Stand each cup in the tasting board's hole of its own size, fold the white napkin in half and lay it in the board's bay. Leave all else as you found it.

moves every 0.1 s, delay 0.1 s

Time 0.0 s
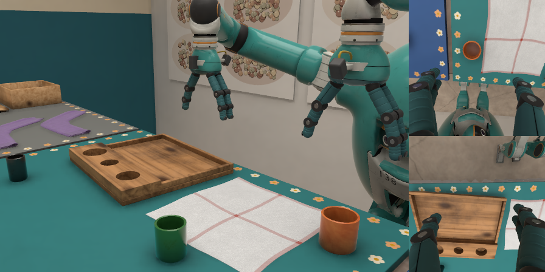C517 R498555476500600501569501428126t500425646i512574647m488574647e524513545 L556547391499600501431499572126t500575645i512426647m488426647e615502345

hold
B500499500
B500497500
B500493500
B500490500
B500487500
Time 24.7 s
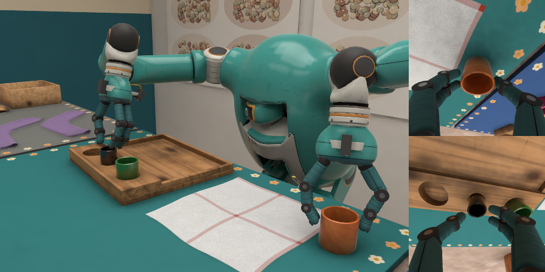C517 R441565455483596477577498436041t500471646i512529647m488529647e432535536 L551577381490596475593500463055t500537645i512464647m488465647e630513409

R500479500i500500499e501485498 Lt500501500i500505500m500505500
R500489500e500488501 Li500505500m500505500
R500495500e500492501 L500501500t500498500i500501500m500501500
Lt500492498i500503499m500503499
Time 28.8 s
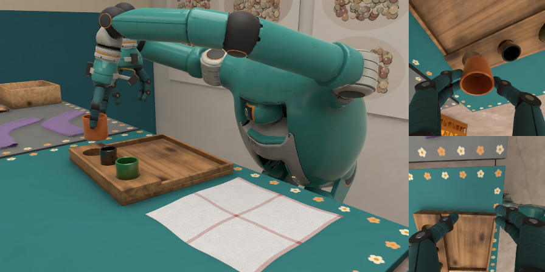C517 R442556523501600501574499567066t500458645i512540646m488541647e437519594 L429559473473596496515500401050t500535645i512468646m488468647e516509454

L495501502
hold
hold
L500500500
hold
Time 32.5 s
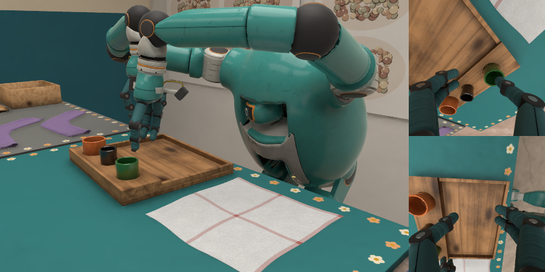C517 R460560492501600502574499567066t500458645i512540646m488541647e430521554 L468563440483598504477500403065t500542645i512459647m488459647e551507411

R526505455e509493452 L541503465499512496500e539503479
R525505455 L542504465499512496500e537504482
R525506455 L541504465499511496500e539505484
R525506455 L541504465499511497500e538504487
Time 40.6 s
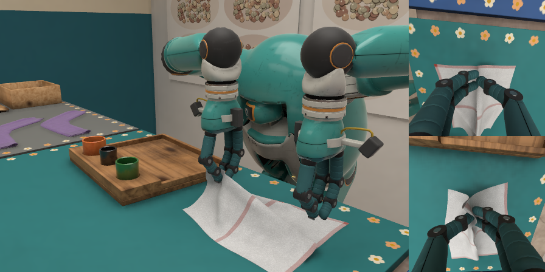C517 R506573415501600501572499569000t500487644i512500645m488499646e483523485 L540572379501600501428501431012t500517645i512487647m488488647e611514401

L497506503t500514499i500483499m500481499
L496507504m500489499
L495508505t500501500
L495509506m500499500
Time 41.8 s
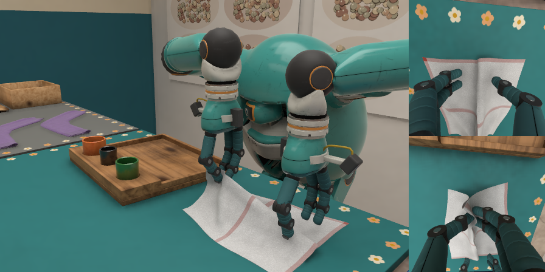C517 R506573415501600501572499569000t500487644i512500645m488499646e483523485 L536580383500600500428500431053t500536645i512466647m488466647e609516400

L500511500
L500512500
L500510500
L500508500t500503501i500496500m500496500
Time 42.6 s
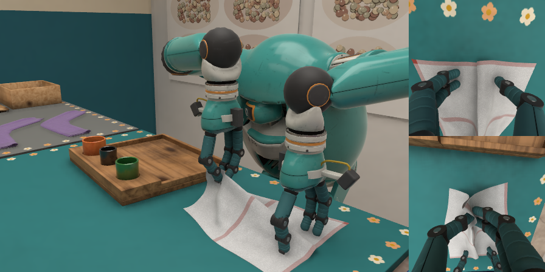C517 R506573415501600501572499569000t500487644i512500645m488499646e483523485 L535585383500600500428500431077t500549646i512455647m488455647e608517399

Lt500514498i500478497m500479497
Li500488498m500495499
Li500504501m500506501
L500501500i500510502m500509502
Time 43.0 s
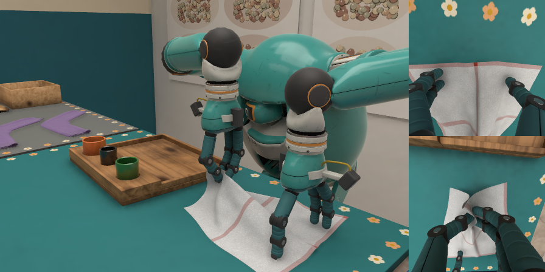C517 R506573415501600501572499569000t500487644i512500645m488499646e483523485 L536586383500600500428500431115t500564645i512430645m488433645e609517399

Lt500491501i500506502m500505502
Lt500484502i500507502m500507502
Lt500478502i500509503m500510503
Lt500479501i500511502m500511502
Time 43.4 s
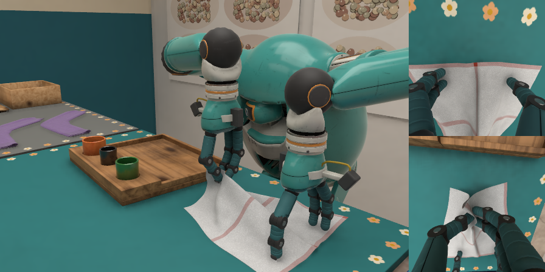C517 R506573415501600501572499569000t500487644i512500645m488499646e483523485 L536585383500600500428500431104t500559645i512438647m488439647e609517399

hold
Lm500508501
Lt500494500
Lt500497500m500505500
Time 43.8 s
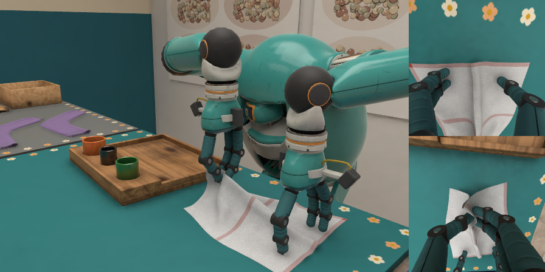C517 R506573415501600501572499569000t500487644i512500645m488499646e483523485 L536585383500600500428500431084t500545646i512443648m488444648e609517399

Lt500499500i500502500m500503500
Lt500501500i500501500m500502500
Lt500502500
Lt500503500i500500499m500500499
Lt500504500i500499500m500499500
hold
Li500499500m500499500
hold
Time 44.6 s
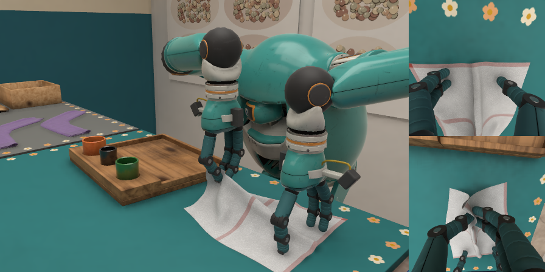C517 R506573415501600501572499569000t500487644i512500645m488499646e483523485 L536585383500600500428500431085t500546646i512443647m488444647e609517399

L500499500t500503500
L500495500t500502500
L500490500t500497500i500503500m500503500
L500487500t500491500i500507501m500507501
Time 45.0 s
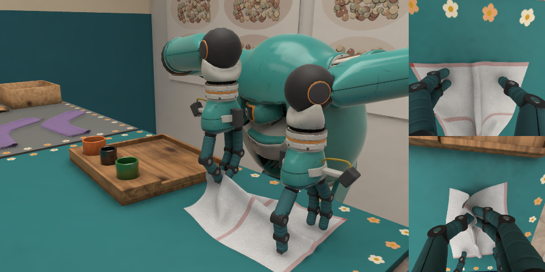C517 R506573415501600501572499569000t500487644i512500645m488499646e483523485 L536583383500600500428500431087t500548646i512443647m488445647e609517400

L500488500t500503500i500500499m500501500
L500492499t500497500i500507499m500507499
L500496499i500509499m500509499
Li500511500m500510500
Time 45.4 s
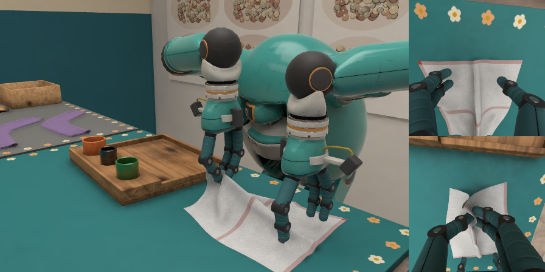C517 R506573415501600501572499569000t500487644i512500645m488499646e483523485 L536580383500600500428500431076t500544646i512450647m488452647e609516400

Lt500503500i500502500m500501500
Lt500496500i500505500m500504500
Lt500502500
Lt500498500
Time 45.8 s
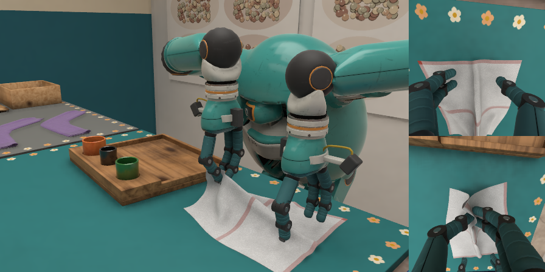C517 R506573415501600501572499569000t500487644i512500645m488499646e483523485 L536579383500600500428500431068t500543646i512458647m488458647e609516400

Lt500495500i500504500m500504500
Lt500499500i500501500m500501500
hold
Lm500499500
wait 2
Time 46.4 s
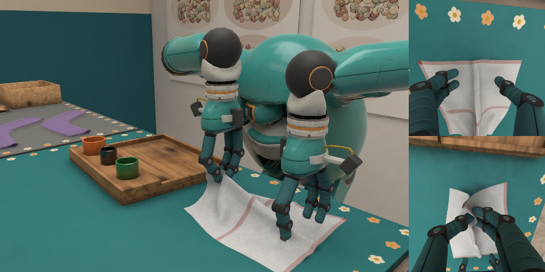C517 R506573415501600501572499569000t500487644i512500645m488499646e483523485 L536580383500600500428500431065t500541646i512459647m488459647e609516400

L501501503500499500500t500495500i500505500m500505500
L503503506500498500500
L504507507500498500500t500495500i500505500
L503510507501498499500t500499500i500501500m500501500
L502510504t500495499i500503499m500503499
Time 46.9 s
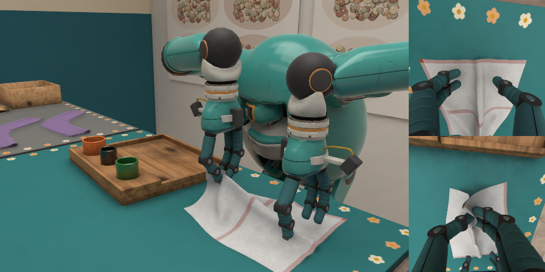C517 R506573415501600501572499569000t500487644i512500645m488499646e483523485 L537582385500600500430500429056t500537646i512464647m488464647e610516400

L501509502500499500500t500497500i500503500m500503500
L500508500t500495499i500504500m500504500
L500506500t500499500i500502500m500502500
L500504500t500501500
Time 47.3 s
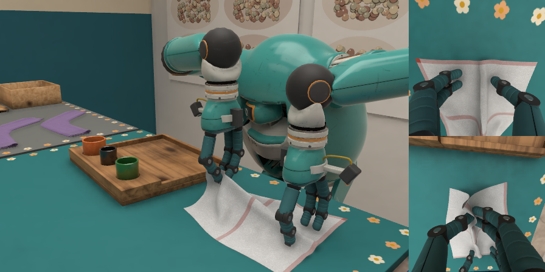C517 R506573415501600501572499569000t500487644i512500645m488499646e483523485 L537585386500600500431500428049t500533645i512467646m488467647e610517400

hold
L500502500
hold
Lt500497500i500504500m500504500
R499500501 L499502501t500496500
R498500501 L498502502i500504500m500505500
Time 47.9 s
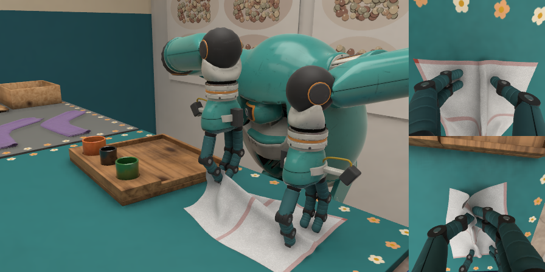C517 R506573415501600501572499569000t500487644i512500645m488499646e483523485 L537585386500600500431500428046t500532645i512469646m488469646e610517400

R497500502 L497502503t500496500i500504500m500505500
R496500503 L497502504t500496500i500504500
R496500504 L497502505t500496500i500504500m500505500
R496500503 L496502505t500496500i500504500m500505500
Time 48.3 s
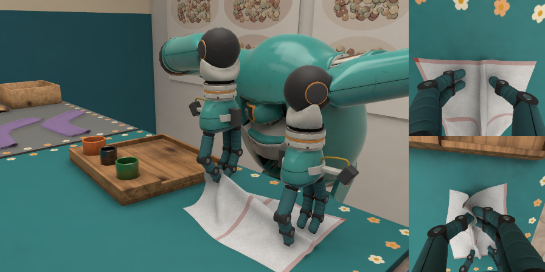C517 R504573416501600501572499569000t500487644i512500645m488499646e480523486 L536585387500600500431500428040t500530645i512473646m488473646e610517400

R497500503 L496502505t500496500i500504500
R497500503 L496502505t500496500i500504500m500504500
R496500504 L496502505t500496500i500504500m500504500e496496500
R496500504 L496502505t500496500i500504500m500504500e496496500
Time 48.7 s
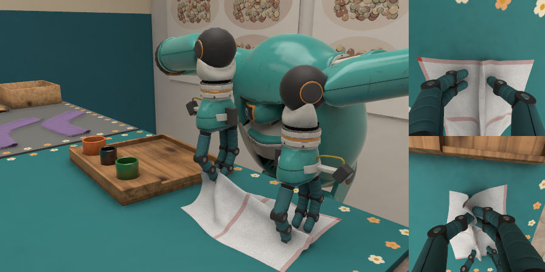C517 R503573417501600501572499569000t500487644i512500645m488499646e478523487 L535585388500600500431500428032t500526645i512478646m488477646e608517400

R497500503 L496502506t500496500i500504500m500504500
R497499503 L496502505t500496500i500504500m500504500
R496500503 L496502505t500496500i500504500m500504500
R496500504 L496502505t500496500i500504500m500504500
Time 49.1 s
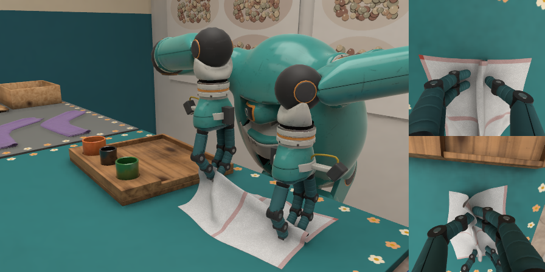C517 R501573419501600501572499569000t500487644i512500645m488499646e475523488 L533585390500600500431500428022t500522645i512483646m488482646e607516399

R497500504 L496502505t500496500i500504500m500504500
R497500503 L496501505t500496500i500504500m500504500
R496500503 L496501505i500504500m500504500
R496500503 L497501504t500496500i500504500m500504500
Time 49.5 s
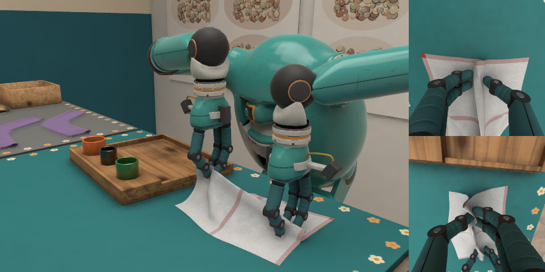C517 R500573420501600501572499569000t500487644i512500645m488499646e473523489 L532585391500600500431500428015t500518645i512486646m488486646e606516399

R497500503 L497501504i500504500m500504500
R497500503 L496501504t500496500i500504500m500504500
Lt500496500i500504500m500504500
R499500501 L499501502t500496500i500505500m500505500
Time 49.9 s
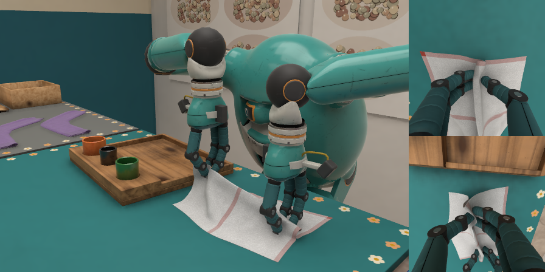C517 R499573422501600501572499569000t500487644i512500645m488499646e471523490 L531585393500600500431500428008t500515645i512490647m488490646e605516399

Lt500496500i500505500m500505500
Lt500495500i500505500m500505500
Li500505500m500505500
L501495501t500499500i500505500m500505500
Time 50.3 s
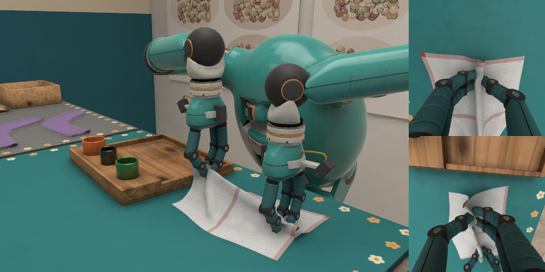C517 R499573422501600501572498569000t500487644i512500645m488499646e471523490 L530585393500600500431500428001t500513646i512495647m488494647e605516399

R499499501 L502486500t500497499i500502499m500502499
R499494502 L501475499t500492497i500506498m500505498
R499488502 L501467499t500487495i500508496m500508496
R499488501 L501468499t500486494i500510495m500509496
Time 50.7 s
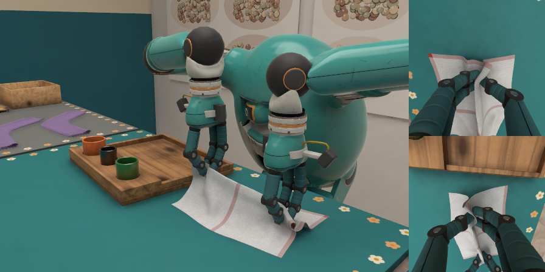C517 R498570422501600501572499569000t500487644i512500645m488499646e471522491 L531575393500600501431500428000t500510645i512497647m488498646e606514400

R498494501 L501474499
L501484499
hold
hold
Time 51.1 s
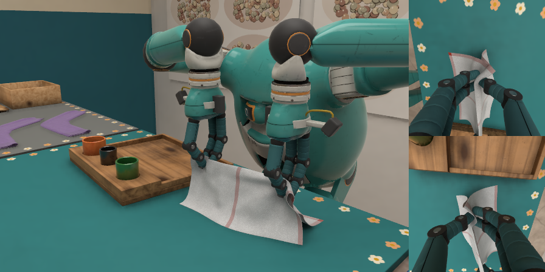C517 R498569422501600501572499569000t500487644i512500645m488499646e471521491 L531568392500600501431500428000t500509645i512497647m488498646e606512400

hold
hold
R500495500 L500495500
R500488501 L500488500500501500500
R500476502500501500500 L499477500500502500500
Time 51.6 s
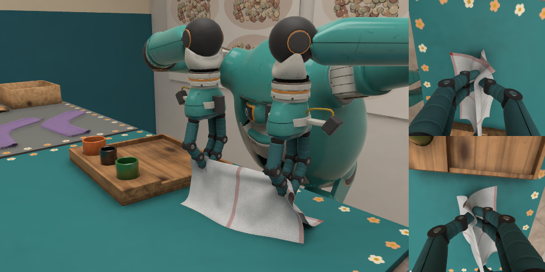C517 R498567422501600501572498569000t500487644i512500645m488499646e471519491 L531567392500600501430501428000t500509645i512497647m488498646e606512400

R499467504500502500500 L496467501500502500500
R493462510500503500500 L490462506500503500500e487487502
R485463518500504501500e487476515 L482463513500504500500e479485502
R476472527500504501500e474478524 L472472522500504500500e471486502
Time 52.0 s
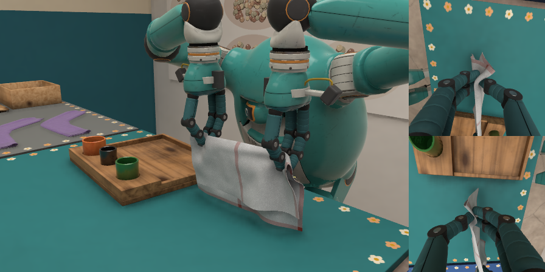C517 R496553425501600501575499566000t500487645i512500645m488499646e469511494 L528553394500600501428500431000t500509645i512497647m488498646e600507401

R469484534500504500500e466481531 L465484529500503500500
R465494537501503499500e463487537 L461494533500503500500
R464499538501503500500e464493539 L461499534500503500500
R465501537500503500500 L462501534500503500500
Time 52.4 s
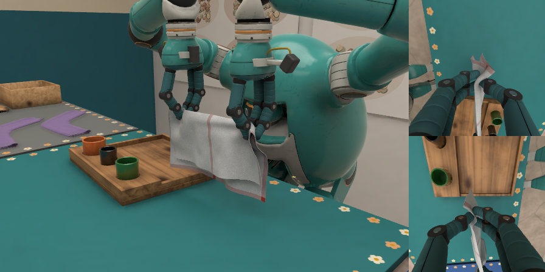C517 R483547440501600501578499562000t500487645i512500645m488499646e454505509 L513546407501600501424501435000t500509645i512497647m488498646e584503402

R465501537500503500500 L461501534500503500500
R464501537501503500500 L461502534500503501500
R464501537501503500500 L461501533500503501500
R465501537501503500500 L461501533500503500500
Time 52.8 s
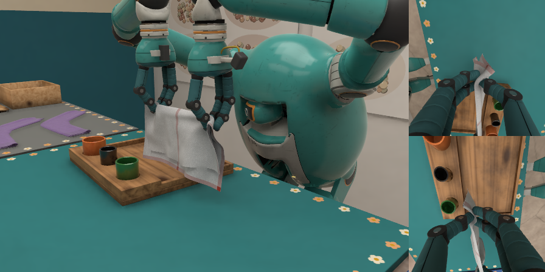C517 R468548456501600500581499559000t500487645i512500645m488499646e441506526 L497547422501600500421501439000t500509645i512497647m488498646e566502406

R465501537500503500500 L461501534500503500500
R465501538500503500500 L461502534500503501500
R466501537501503500500 L462502533500503501500
R470504533501503500500 L466505530500503501500
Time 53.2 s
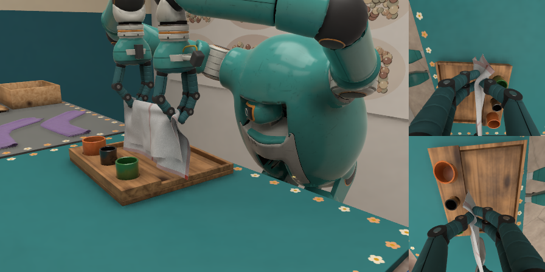C517 R453548472501600500583499555000t500487645i512500645m488499646e434508544 L480547436501600500418501442000t500509645i512497647m488498646e548502415

R475510529500503500500 L472510526500503501500e471502521
R486519520e495505525 L483519518e485505511
R496526512 L496526511
R507527509 L507529509
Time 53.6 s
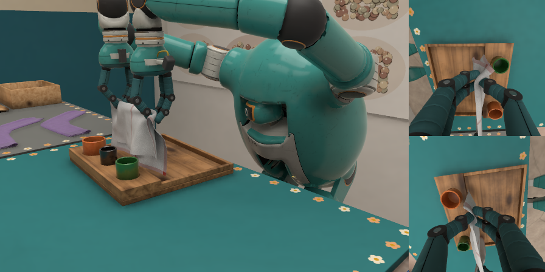C517 R444556484502600500585498553000t500487645i512500645m488499646e432511555 L470555447501600500417501445000t500509645i512497647m488498646e540504420

R513525511 L514527510
R517523514 L518524512
R520522515501501500500 L520522514
R521521515 L521521515
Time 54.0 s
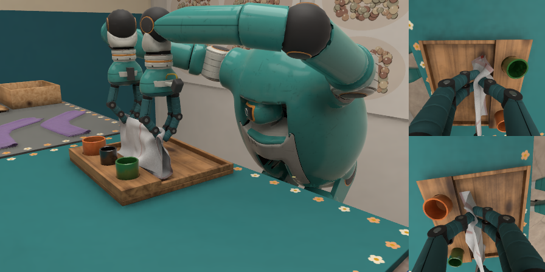C517 R450565488501600500585499552000t500487645i512500645m488499646e431515560 L476564452500600500417500445000t500509645i512497647m488498646e543507416

R520521515500500500500 L521521514
R519521515 L521521514
R520521515 L520521515
R520521515 L520521515
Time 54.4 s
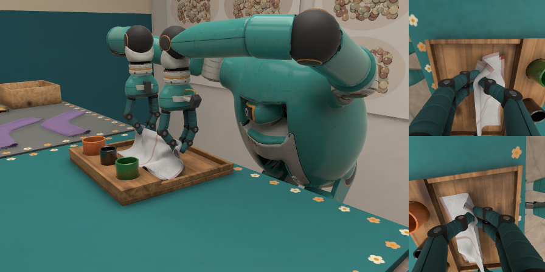C517 R460575495501600500585499552000t500487645i512500645m488499646e430517564 L486574459500600500417500445000t500509645i512497647m488498646e546510413

R518520514 L519519513
R514515511 L515515510
R509510507 L510510507
R505505504 L505505503
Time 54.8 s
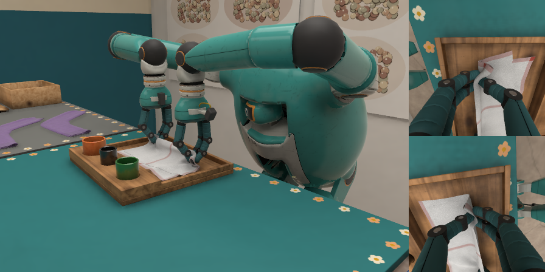C517 R466581500501600500585499552000t500487645i512500645m488499646e430520565 L492581463500600500417500445000t500509645i512497647m488498646e546513412

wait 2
L500500500
Rm500492496
R499499500t500506497i500500499m500498498 L500499500t500493496i500504497m500503497
Rt500499500i500511501m500511500 Lt500503499i500492499m500492500
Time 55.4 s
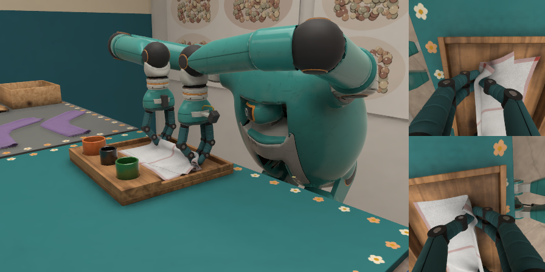C517 R467582501502600500585498552000t500487645i512500645m488499646e430520565 L493581464500600501417501445000t500509645i512497647m488498646e546513412

R500499500t500493501i500518502m500519501 L500499500t500510500i500485500m500484500
R500499500t500492502i500518502m500520501 L500498500t500512501i500484501m500483501
R500498500t500493501i500512501m500513501 Lt500509501i500488501m500488501
R501497500t500497500i500505500 L500498500i500495500m500495500
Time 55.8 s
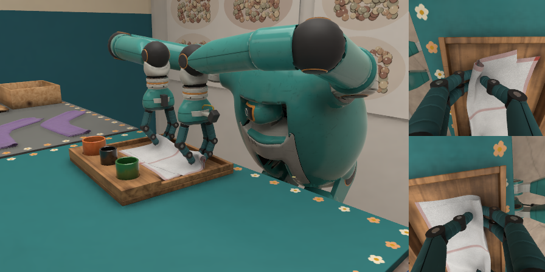C517 R467581501502600501585498552020t500481646i512518647m488518647e430520566 L493581464500600501417501445020t500520645i512482647m488482647e546512412

R504496502 L504496503m500499500e502493501
R508495505 L508494506
R510493508 L510493507
R511491508t500496500i500504500m500504500 L511491508t500504500i500496500m500496500
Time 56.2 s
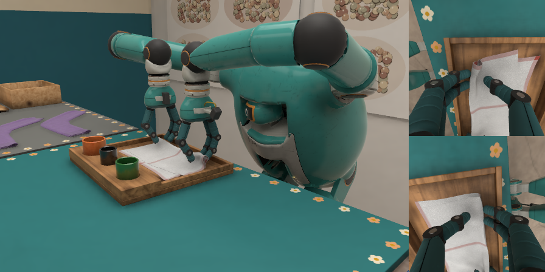C517 R469580502502600501585498552022t500480645i512519647m488519647e430518566 L495579466500600500417500445022t500521645i512481646m488481646e547510412

R510485507 L509484507
R507478506i500504500 L507478505i500496500m500496500
R504471504t500490500i500511500m500510500 L504472503t500510500i500489500m500489500
R501467501 L501467501
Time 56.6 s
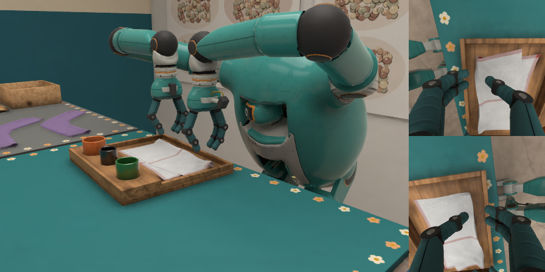C517 R473570505502600500585499552033t500475645i512524647m488524647e431514567 L499569468500600500417500445033t500526646i512476647m488476647e549505413

R499462499 L498461499
R498460498 L497459498
R498468499 L498468498m500499500
R498480499 L499480499
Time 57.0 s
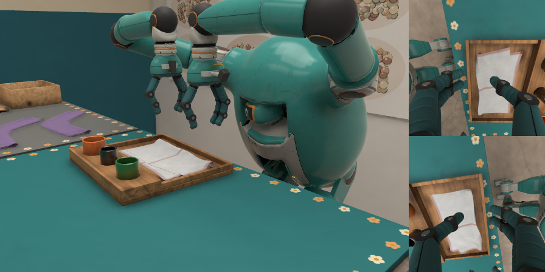C517 R472556504502600500585499552047t500467645i512532647m488531647e433509567 L498555468500600501417500445048t500533646i512468647m488468647e552498415

R499491499 L499491499
hold
R500500500
hold
